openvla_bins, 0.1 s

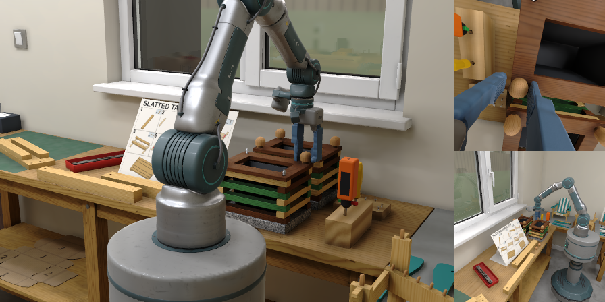R 213 16 1694, 0 97 26, -78 -17 61, 43. Base. Camera 647, 0 -96 -27

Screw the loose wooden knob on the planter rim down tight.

127 129 125 127 85 115 121 128 128 128
